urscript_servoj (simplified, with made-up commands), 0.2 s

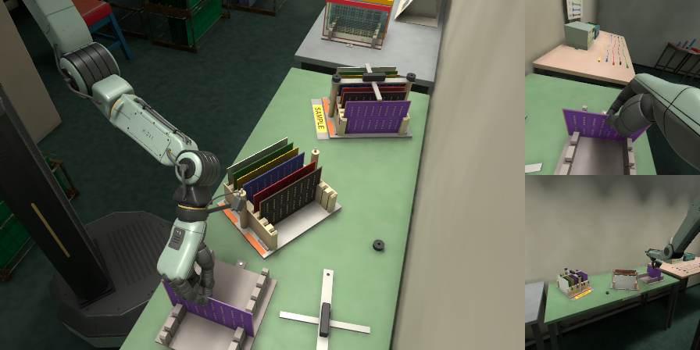R joints 73 26 57 -42 -63 105, 153 -669 145, 10 -36 -93, -93 -38 4, 0, tips 19 49 146, 23 63 148, 8 54 76, -14 52 67. Torso joints 840. Base. Camera 64 -1045 901, 36 58 -73, 85 -53 -1
servoj([1.2816, 0.4544, 0.9884, -0.7370, -1.1061, 1.8255])
rq_move(255)
set_thumb([0.019, 0.049, 0.146])
set_index([0.023, 0.063, 0.148])
set_middle([0.008, 0.054, 0.076])
set_ring([-0.014, 0.052, 0.067])
set_torso([0.840])
set_base([0.000, 0.000, 0.0000])

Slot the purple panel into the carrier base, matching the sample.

servoj([1.2819, 0.4370, 1.0988, -0.7099, -1.1738, 1.7588])
set_thumb([0.025, 0.081, 0.130])
set_index([0.029, 0.031, 0.130])
set_base([0.000, 0.000, -0.0001])
